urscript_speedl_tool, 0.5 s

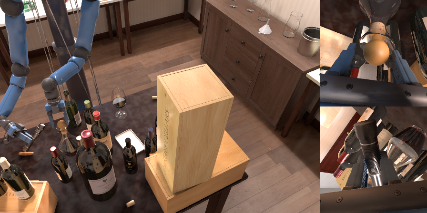R -721 1265 928, 86 28 -44, 10 75 66, 27. L -534 1155 961, 14 89 -44, 95 0 31, 64. Base. Camera 2188, 1 73 69, 100 -1 0

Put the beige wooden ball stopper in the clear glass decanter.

speedl(in_tool([-0.022, -0.014, -0.003, 0.03, -0.07, 0.50]), a=5) # right
rq_move(254) # right
speedl(in_tool([0.000, 0.000, 0.000, 0.00, 0.00, 0.00]), a=5) # left
rq_move(80) # left
set_base([0.000, 0.000, 0.000])
